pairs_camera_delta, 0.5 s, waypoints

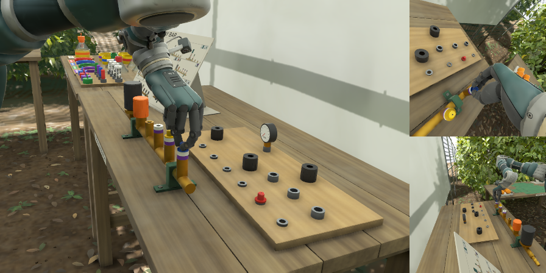R -41 9 698, -4 94 34, 74 25 -62, 5, tips 15 36 124, 23 55 126, 6 57 125, -10 42 56, -22 42 51. Base. Camera 369, 4 -94 -34

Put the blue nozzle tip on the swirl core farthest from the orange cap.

position x=+0 y=+1 z=+0 rotation rx=+0.0 ry=+0.0 rz=+0.1 grip=+3 thumb thumb_x=+0 thumb_y=-2 thumb_z=+0 index index_x=+0 index_y=+1 index_z=+0 middle middle_x=+0 middle_y=+2 middle_z=+0 ring ring_x=+0 ring_y=+0 ring_z=+0 little little_x=+0 little_y=+0 little_z=+0 | base forward=+0 left=+0 turn_left=+0.0
